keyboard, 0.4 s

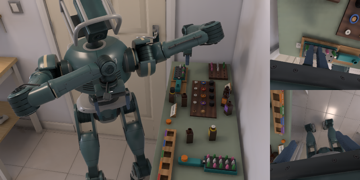R -141 710 799, 0 100 0, -97 0 -23, 110. L 248 865 1352, 1 100 1, -21 1 -98, 10. Base. Camera 952, -5 61 79, 100 7 0

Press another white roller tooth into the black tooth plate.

L> a33 f4 w6 x4
